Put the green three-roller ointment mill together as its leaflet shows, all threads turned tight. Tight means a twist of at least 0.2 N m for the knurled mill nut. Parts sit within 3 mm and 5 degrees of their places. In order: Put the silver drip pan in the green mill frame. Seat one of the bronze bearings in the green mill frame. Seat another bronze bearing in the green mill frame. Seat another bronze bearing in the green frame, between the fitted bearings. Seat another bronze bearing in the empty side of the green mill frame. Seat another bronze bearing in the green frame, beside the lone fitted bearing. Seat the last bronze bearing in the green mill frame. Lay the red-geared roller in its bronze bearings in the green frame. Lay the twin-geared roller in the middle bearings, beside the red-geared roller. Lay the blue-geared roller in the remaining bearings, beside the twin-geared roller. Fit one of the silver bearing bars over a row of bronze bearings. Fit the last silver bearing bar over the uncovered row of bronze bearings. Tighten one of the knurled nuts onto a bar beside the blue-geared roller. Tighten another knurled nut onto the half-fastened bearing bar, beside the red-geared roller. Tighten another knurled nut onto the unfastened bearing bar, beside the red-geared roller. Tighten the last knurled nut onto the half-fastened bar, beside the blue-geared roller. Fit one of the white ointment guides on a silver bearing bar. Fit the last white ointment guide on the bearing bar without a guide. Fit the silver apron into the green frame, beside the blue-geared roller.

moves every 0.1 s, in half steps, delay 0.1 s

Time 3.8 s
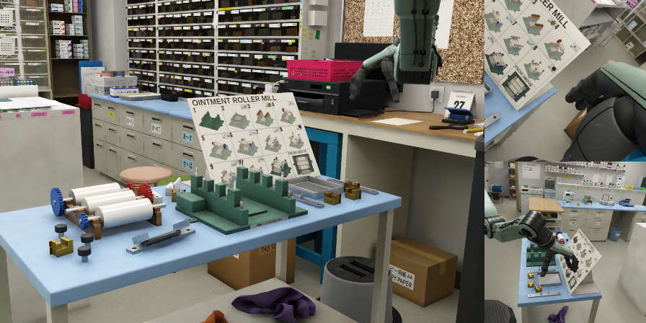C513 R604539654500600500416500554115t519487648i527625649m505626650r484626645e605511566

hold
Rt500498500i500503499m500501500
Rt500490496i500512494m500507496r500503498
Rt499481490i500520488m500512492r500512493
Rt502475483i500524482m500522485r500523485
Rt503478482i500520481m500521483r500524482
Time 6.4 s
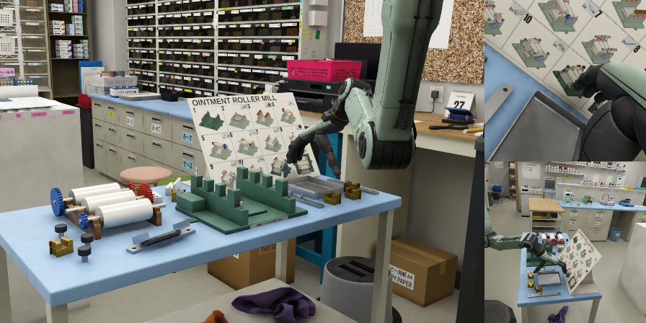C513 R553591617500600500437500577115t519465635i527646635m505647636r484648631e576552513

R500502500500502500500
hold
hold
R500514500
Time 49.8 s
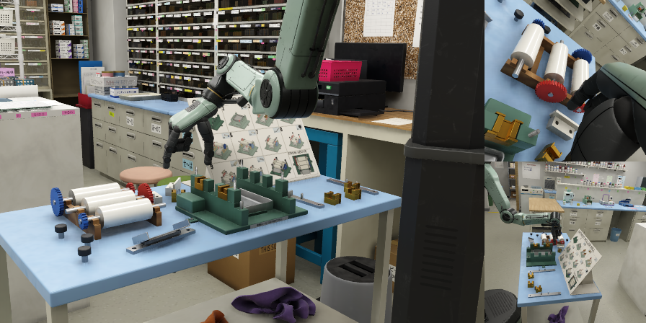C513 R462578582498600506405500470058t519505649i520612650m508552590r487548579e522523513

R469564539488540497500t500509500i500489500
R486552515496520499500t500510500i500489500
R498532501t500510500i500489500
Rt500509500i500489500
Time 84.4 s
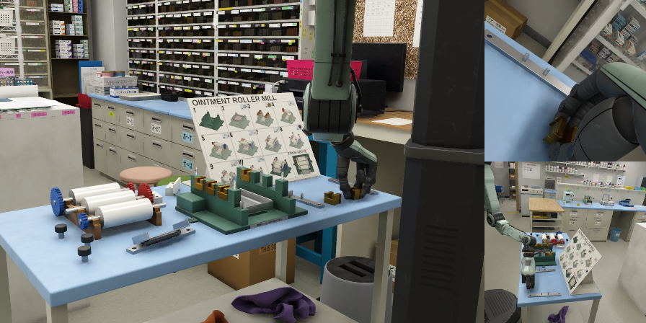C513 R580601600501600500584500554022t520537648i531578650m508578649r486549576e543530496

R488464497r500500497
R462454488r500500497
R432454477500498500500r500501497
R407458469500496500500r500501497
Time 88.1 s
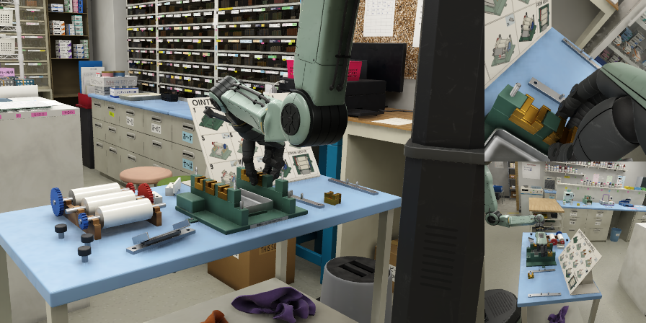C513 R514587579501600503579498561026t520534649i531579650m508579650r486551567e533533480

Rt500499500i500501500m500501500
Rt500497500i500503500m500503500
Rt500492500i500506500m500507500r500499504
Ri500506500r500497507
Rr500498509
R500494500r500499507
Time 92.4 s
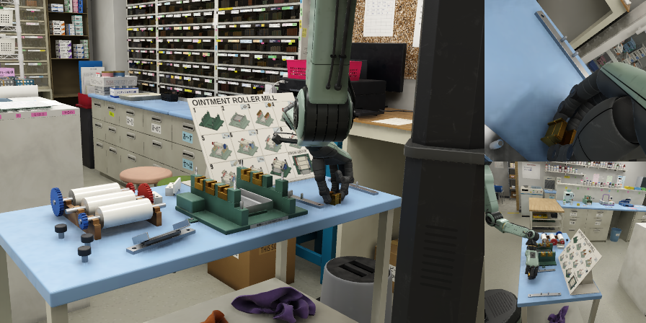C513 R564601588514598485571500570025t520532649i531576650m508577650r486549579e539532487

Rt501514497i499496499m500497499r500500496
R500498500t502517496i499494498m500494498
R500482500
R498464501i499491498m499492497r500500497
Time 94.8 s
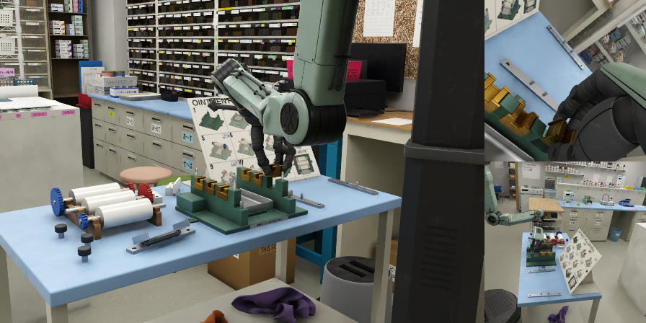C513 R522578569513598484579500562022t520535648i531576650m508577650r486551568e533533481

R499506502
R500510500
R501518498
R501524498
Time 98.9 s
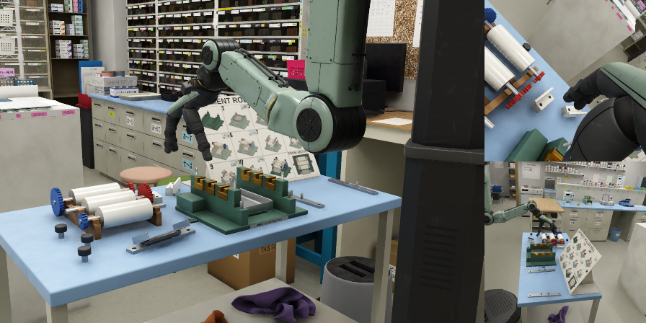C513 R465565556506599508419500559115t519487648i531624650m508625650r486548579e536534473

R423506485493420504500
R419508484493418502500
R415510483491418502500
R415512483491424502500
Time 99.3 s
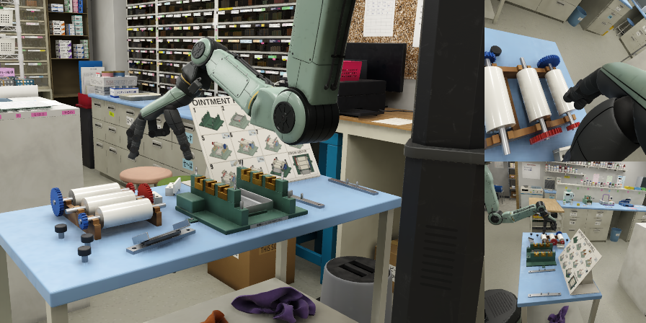C513 R447566552501600506400501501115t519487647i531624650m508625650r486548579e524531490

R419514484494432500500
R424520484496438499500
R431528486496450499500
R435534487496460501500
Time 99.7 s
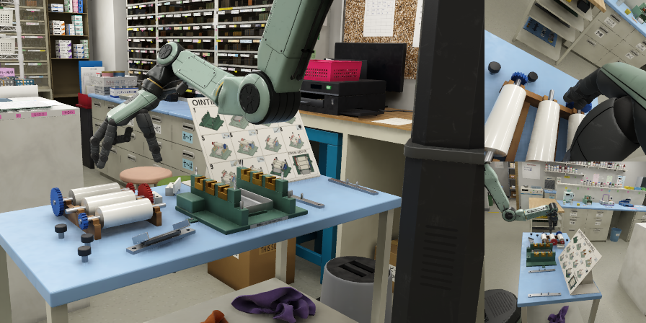C513 R430571549500600502413501452115t519487647i531624650m508625650r486548579e508523504

R453536489498474501500
R478536496
R494526498500498500500
R501510498
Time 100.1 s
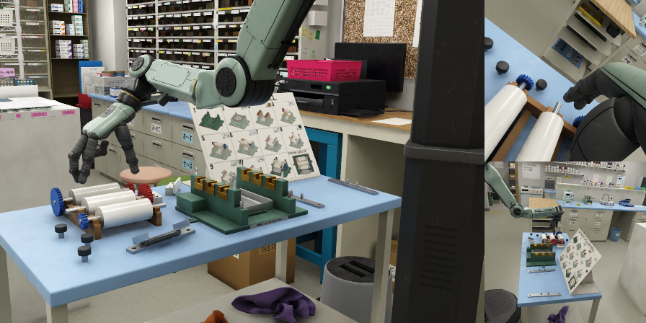C513 R421579547501600500421500438115t519487647i531624650m508625650r486548579e502519508

hold
hold
Rt501501501i498503499m498502500
Rt499491497i497503499m497507499
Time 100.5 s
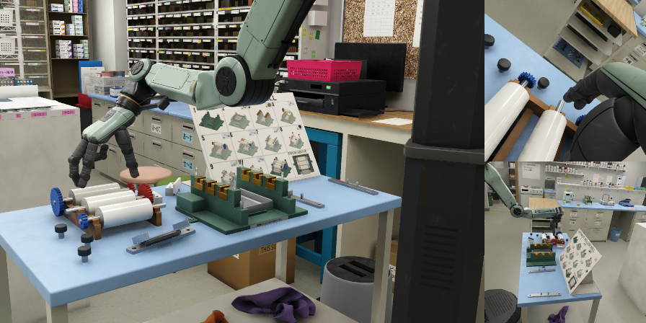C513 R421579547500600500422500438115t519487647i531624650m508625650r486548579e502519508

Rm498507499
Rt499492497i499504499m499507499
Rm500507498
Ri500503499m500507498
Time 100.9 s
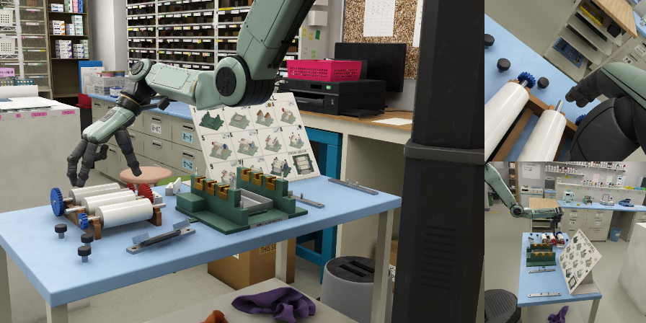C513 R421579547500600500422500438115t518479644i528627648m506633649r486548579e502519508

Ri500503499m500507498
Ri500503499m500506499
Ri500503499m500504499
Ri500504499m500504499
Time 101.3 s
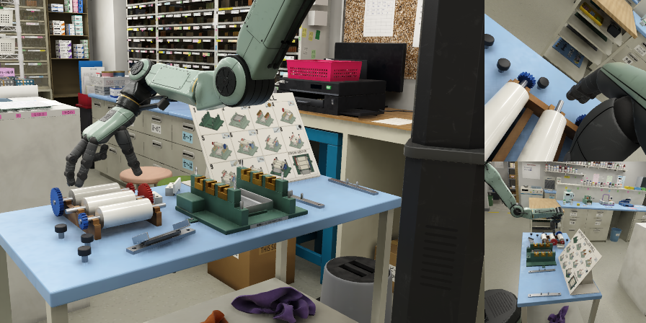C513 R421579547500600500422500438115t518478644i528630647m506642647r486548579e502519508

Rm500503499
Ri500503499
Ri500499501m500502500
Rm500493503
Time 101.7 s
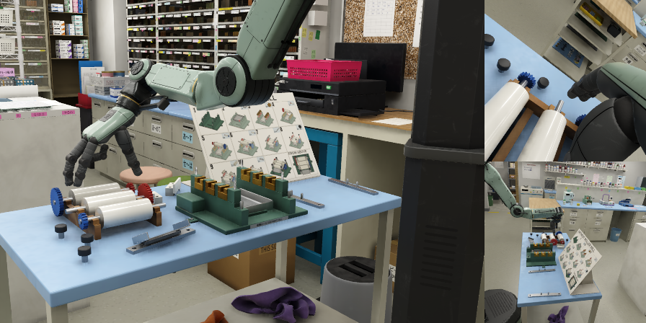C513 R421579547500600500422500438115t518478644i528634645m506645646r486548579e502519508

Ri501500500
Ri500502499
Rm500496501
hold
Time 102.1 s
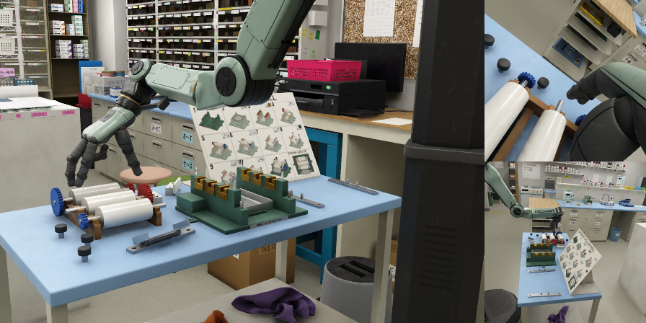C513 R421579547500600500422500438115t518478644i528631647m506637649r486548579e502519508

Rm500498500
Rm500498500
hold
Rm500498500
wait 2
R500522500
R500544500
R500550500499502502500
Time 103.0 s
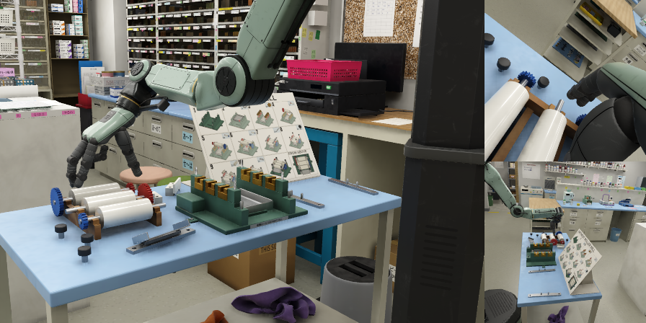C513 R421583547500600500422500438115t518478644i528631647m506634649r486548579e502519508

R499544502
R502526501500500500500
R502508501
hold
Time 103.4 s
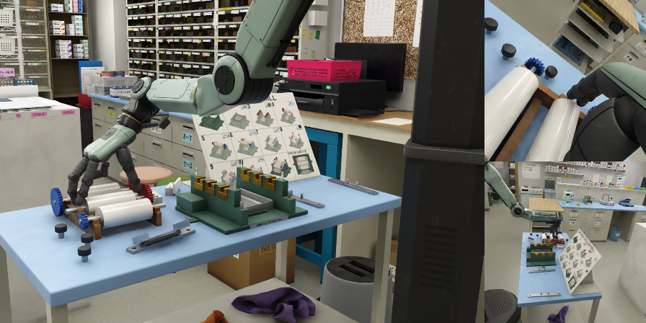C513 R421590547500600500421500438115t518478644i528631647m506634649r486548579e501518509

Ri500503499
Rt501510504i503492503m503490501
Rt501513505i503489504m503487501
Ri502488503
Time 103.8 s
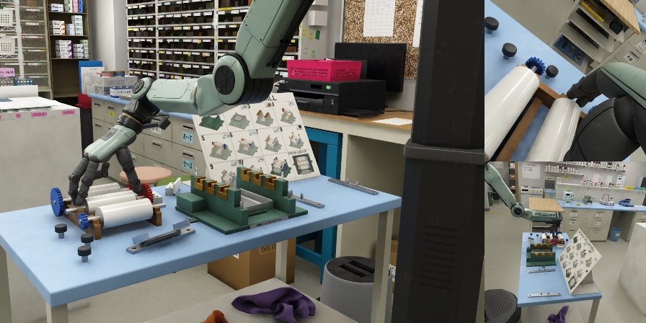C513 R421590547500600500421500438115t519485647i530626649m508626650r486548579e501518509

Ri500496501m500499500
Rt500514504i499491503m500494501r500500499
Rt501530505i499484504m500487501r500500497
Rt501543505i499477505m500479501r500500496
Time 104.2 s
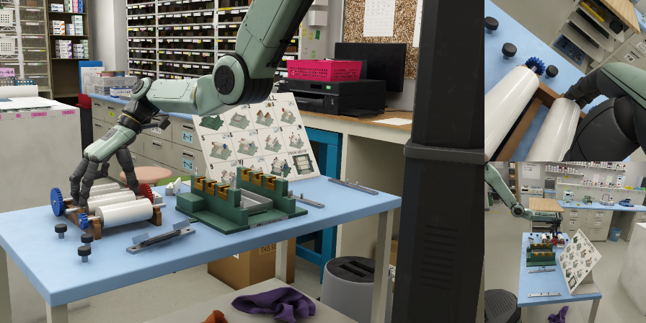C513 R421590547500600500421500438115t520488648i531625649m508624650r486548578e501518509

R500500500
Rr500500497
Rm499482500r500500497
Rr500501497
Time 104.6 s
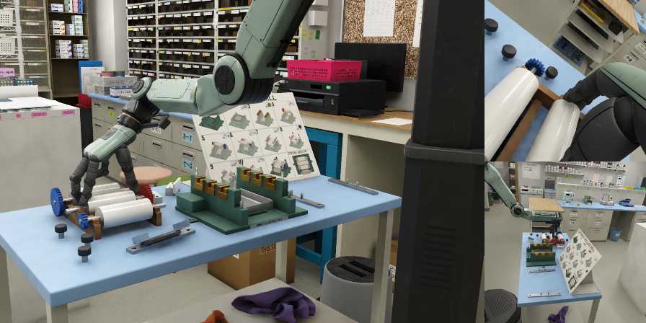C513 R421590547499600500421499438115t519487648i531623650m508622651r486548574e501518509

R501498502m500483500r500501497
R499496502m500483500r500501497
R499488502
R499478502r500501497
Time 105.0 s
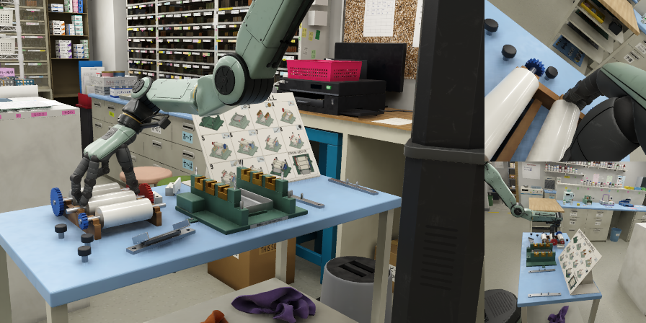C513 R421590547500600499421499438115t519487647i531622650m508621651r486549571e501518509

R500466500
R502456501502502501500
R510440503500516500500i498481504r500502499
R520428510500530500500
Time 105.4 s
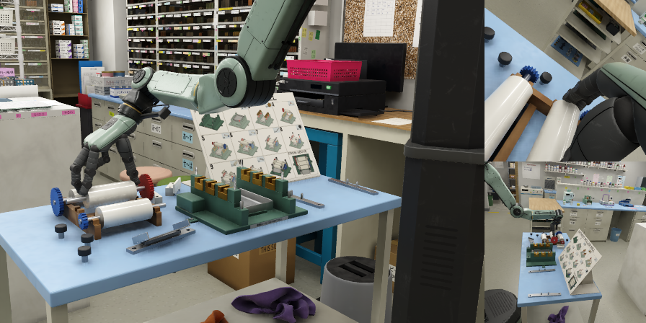C513 R422580547499600500418499443115t519487647i531622650m508621651r486551568e504520507

R534436513500544500500
R543450516501558498500
R551458520501566498500
R554464523500572500500t503544505
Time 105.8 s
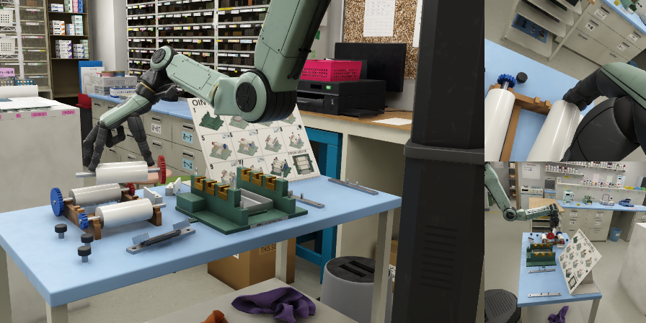C513 R431569551500600500402500482115t519487647i531622650m508621651r486552568e515527497

R556472523500578500500
R554478523500578500500
R552482522501576498500
R550484522501576498500
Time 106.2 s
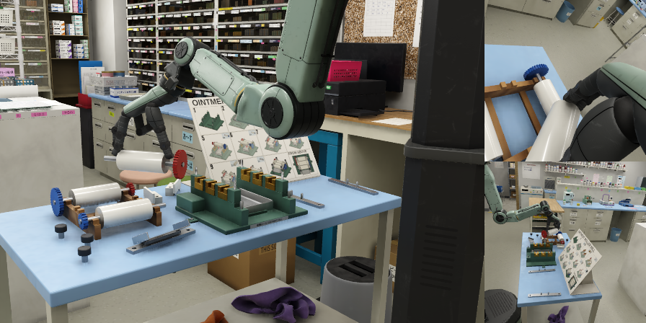C513 R444564557499600499409500541115t520487647i531622650m508621651r486552568e526532485

R546486521502574499500
R546490521502572499500
R548490521501572498500
R548490521501574498500
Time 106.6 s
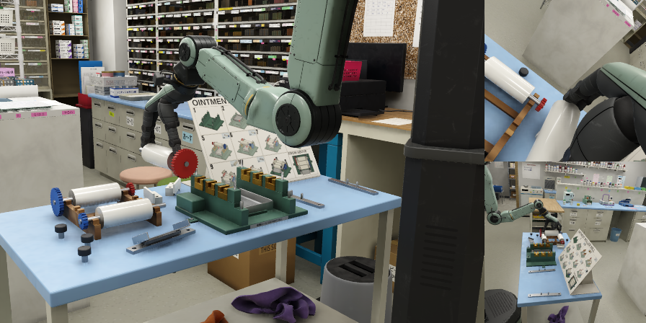C513 R455563561499600500446499584115t520487647i530622650m508621651r486552568e531533479

R550492524501576498500
R550494524501578498500
R553494525499580496500
R557496526499580496500
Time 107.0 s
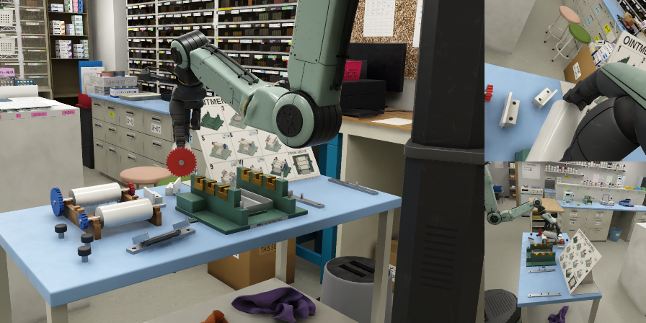C513 R466562566499600500504500600115t520487647i530622650m508621651r486552568e529533480

R561496527499580498500
R566498530499580498500
R572500534499582498500t501545504
R572506532499568496500
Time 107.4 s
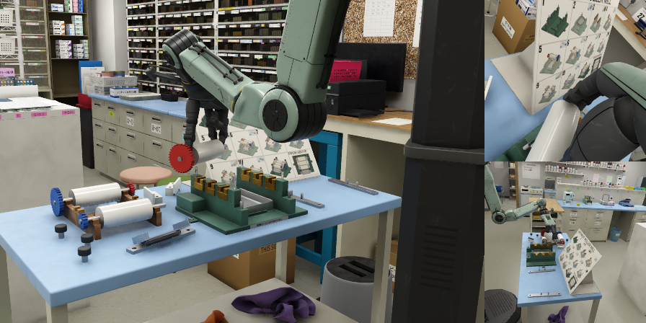C513 R481562573499600500562501579115t520487648i530622650m508621651r486552568e523531487

R567510528499548496500
R547520519499528498500
R521528508
R504522501501502498500
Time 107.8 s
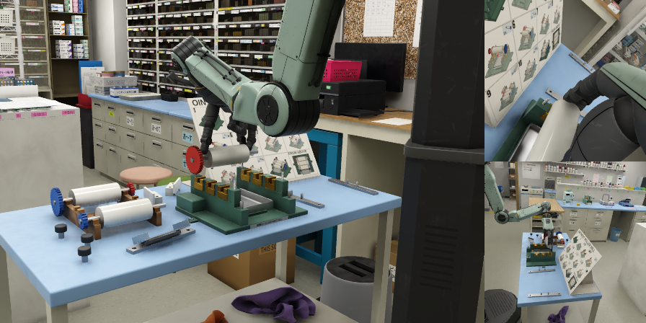C513 R492567578500600500579500561115t520487648i530623650m508622651r486552568e523530490

hold
hold
hold
hold
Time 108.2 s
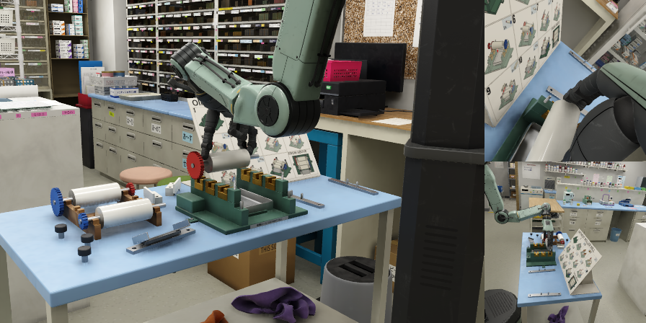C513 R491569578501600500579499561115t520487648i530623650m508622651r486552568e523531490

R500496500499500502500
R499498502
R499502502498500501500
R500508500
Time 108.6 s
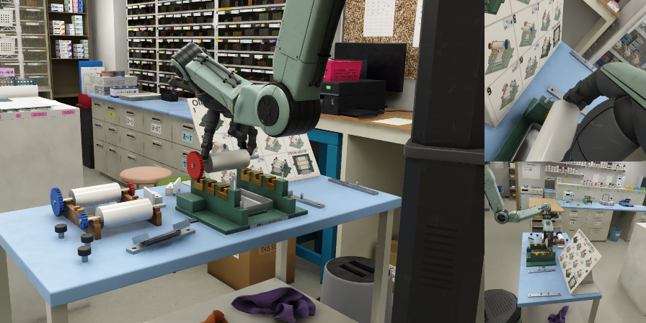C513 R491570578500600500579500561115t520487648i530623650m508622651r486552568e522530490

R502516501
R502522499
R501522498
R501518498
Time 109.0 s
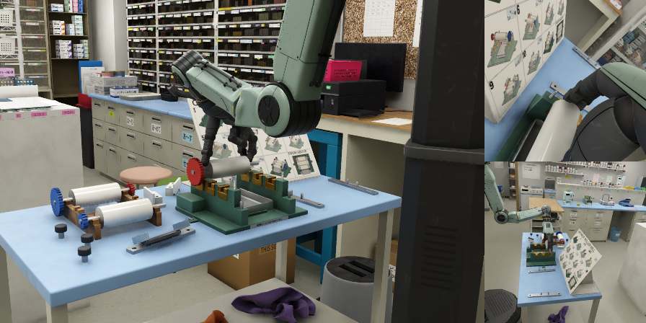C513 R491575578500600499579500561115t520487648i530623650m508622651r486552568e523531490

R500516500
R500514500
R500510500
R501506498
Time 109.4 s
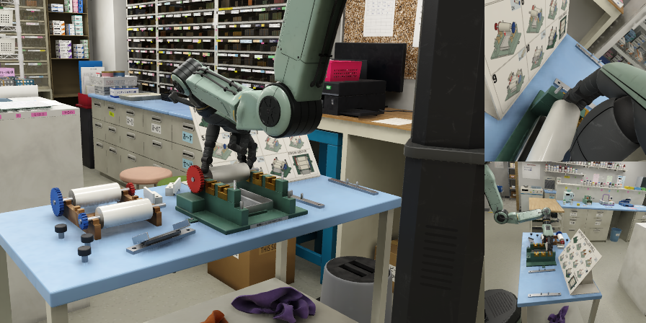C513 R491579578500600499579500561115t519487648i530623650m508622651r486552568e523531489

hold
hold
R500498500
hold
R500496500499500502500t495493497i501510497m500512499
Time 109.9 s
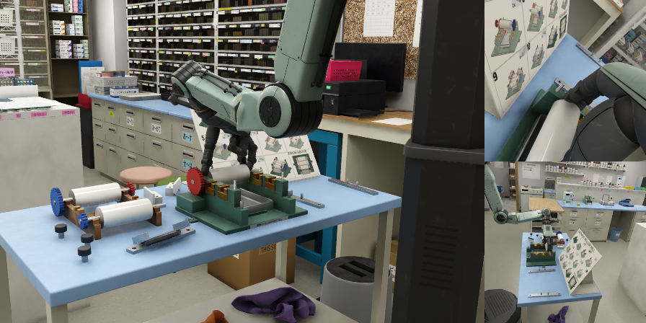C513 R491579578500600500579500561115t519487648i530623650m508622651r486552568e523531489

Rt494483493i502508497m501516497
Rt494480490i502508497m501516496
R501504498t498484492i501509496m500510497
R500506500500500500500t500498499i498508497m498500501
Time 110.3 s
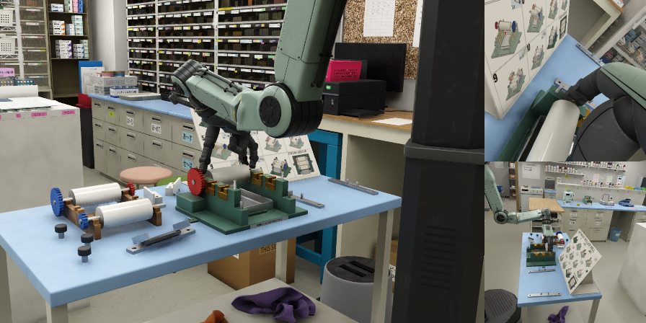C513 R491579578500600500579500561115t514474642i532628648m509637648r486552568e523531489

Rt506505503i498505498m498496502
R499500498t509510505
Rt507507504i499500500
Rt498502501i499500500m499499500
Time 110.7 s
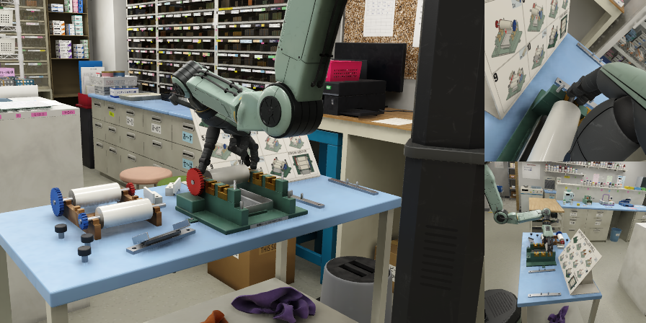C513 R491579578500600500579500561115t520479644i530634646m507635649r486552568e524531489

Rt494498499i499500500
Ri499500500m499500500
Rt497499499
hold
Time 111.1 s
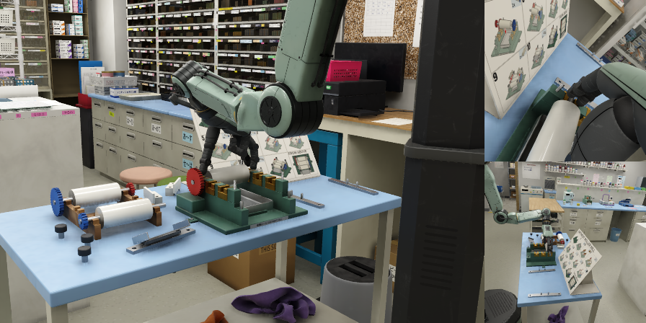C513 R491579578500600500579500561115t516479644i529634646m506634649r486552568e524531489

R500490500t499500500
R500468500
R494444498500494500500
R482426497498480499500
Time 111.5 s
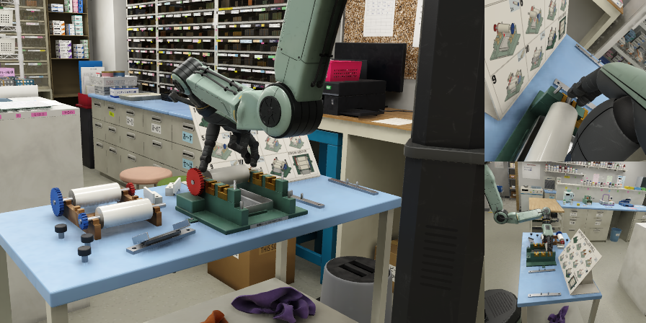C513 R491574578500600500579500562115t514479644i529634646m506634649r486552568e523531489

R464422494499460498500
R439430488497438497500
R424444484497424495500
R420460483499420496500
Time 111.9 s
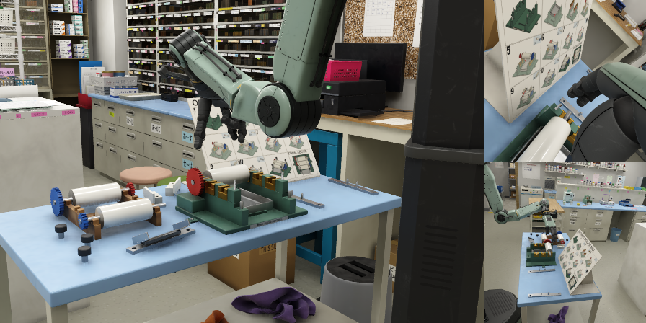C513 R481558576502600498551500586115t514478644i529634646m506634649r486552568e522531488

R421474485499420498500
R423482485499420498500
R426486484499420498500
R428492485501420498500
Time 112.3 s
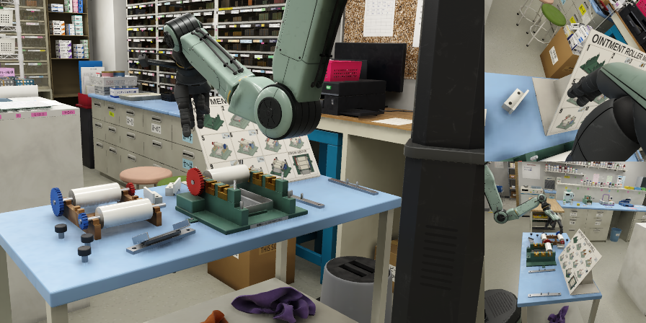C513 R464553572507600500491500600115t514478644i529634646m506634649r486552568e522531487

R429496485502420499500
R429500485502420499500
R431502486501420498500
R433508486501420498500
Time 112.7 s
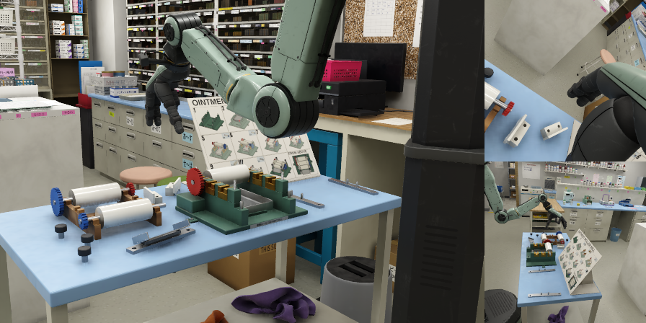C513 R448552569508599506435501576115t514478644i529634646m506634649r486552568e520530490

R431510486502420501500
R430516483502420501500
R430520483504420501500
R429526485503422503500
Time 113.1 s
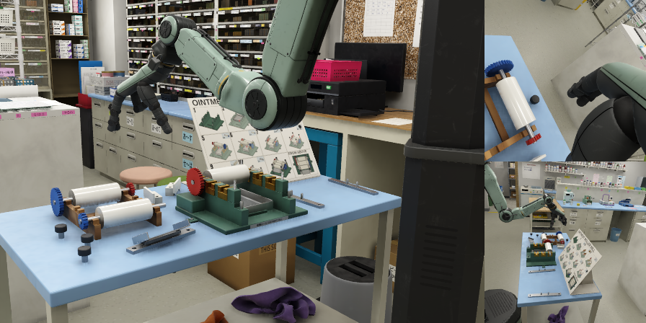C513 R433554566504599513403501523115t514478644i529634646m506634649r486552568e514527498

R431534486501424502500
R437542487501430502500
R445546489501436502500
R455552492501446502500
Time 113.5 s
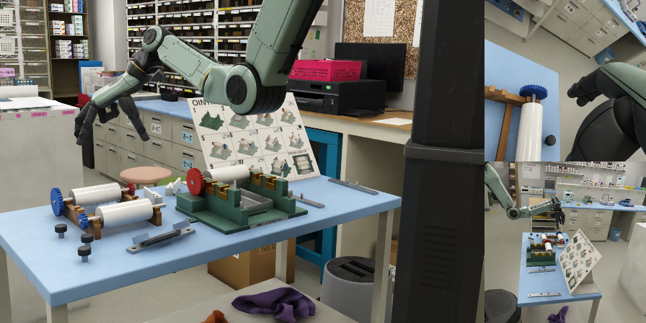C513 R418562563496599516405501467115t514478644i529634646m506634649r486552568e503520508

R466558495499458502500
R474560495499464502500
R484552500501476502500
R493542502
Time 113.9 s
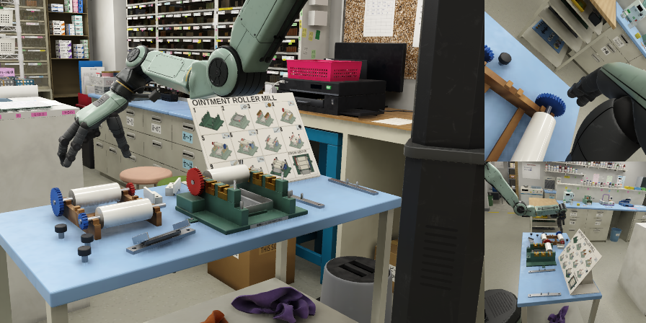C513 R410574562490599514421501439115t514478644i529634646m506634649r486552568e496513515

R498526499
R501510498
hold
hold
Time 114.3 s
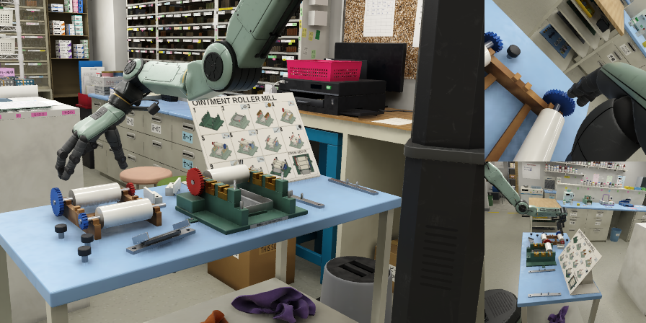C513 R409579562489598514422500438115t514478644i529634646m506634649r486552568e496512515

R499522502
R499544504
R499550504
R497544503
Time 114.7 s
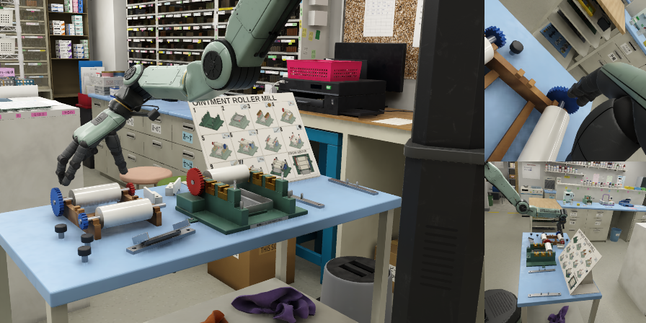C513 R409586562489598514422500438115t514478644i529634646m506634649r486552568e494511517

R499526502
hold
R500498500
hold
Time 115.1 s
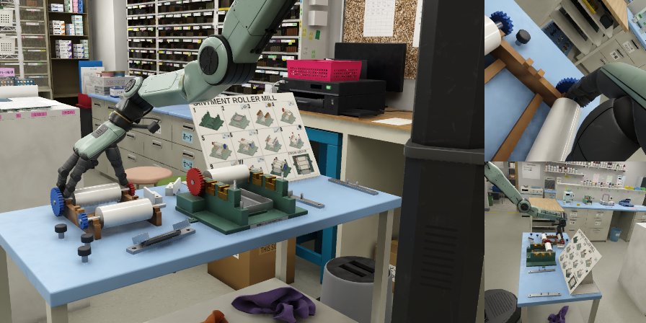C513 R409590563489598514422500438115t514478644i529634646m506634649r486552568e493510518

Rt505510504i502490504m503490501r500496512
Rt505513505i502487504m503487501
hold
Rt502504501i501497501m500495500
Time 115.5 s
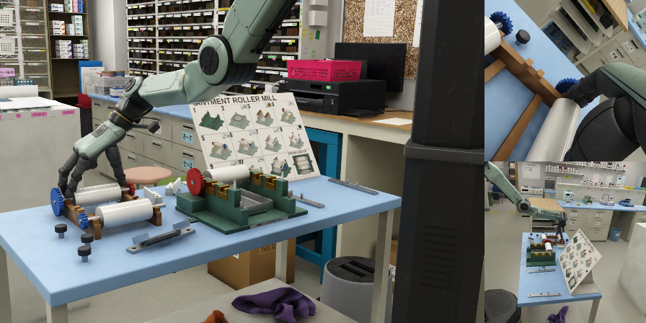C513 R409590563489598514422500438115t518486647i530625649m508625650r486548578e493510518

Rt501510503i500494502
Rt501525505i499487504m500490501r500501497
Rt500541505i499479504m500483501r500500496
Rt500544504i499477504m500480501
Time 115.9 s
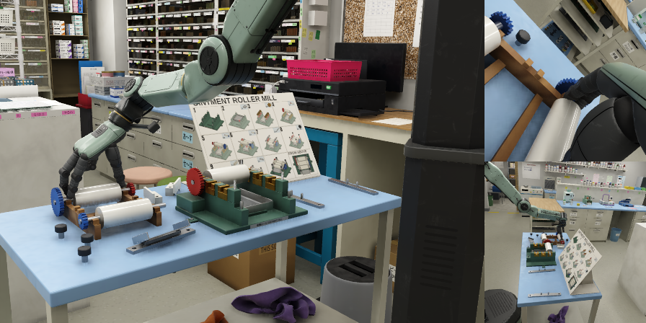C513 R409590563489598514422500438115t519488648i531624649m508624650r486548579e493510518

Rt501544504i499476504m500479500r500500497
Ri498476504r500500497
R500500500498500499500r500500497
Rr500501497
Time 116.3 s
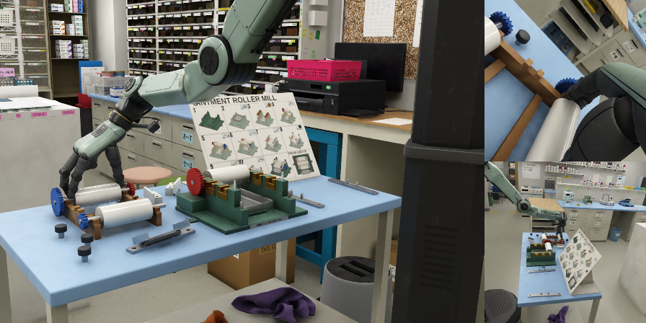C513 R409590563490598514422501438115t518489648i531623650m509623650r486548574e493509518

R500500500r500501497
hold
Rr500501497
R500498500
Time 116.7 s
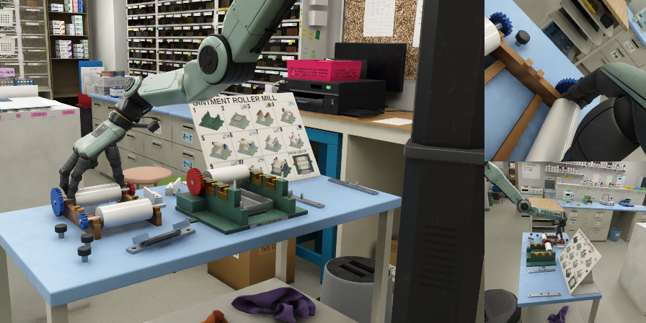C513 R409590563490599514421501438115t518489648i531623650m509623650r486549570e493509518

R500494500
R500486500r500502498
R500476500
R500466500
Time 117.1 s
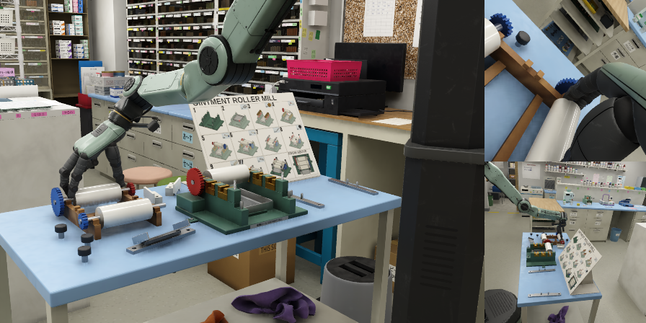C513 R409589563490599513422501438115t519489648i531623650m509623650r486551568e494510518

R502454499499502502500
R508442500500512500500
R515434500500522500500
R521434499498528499500
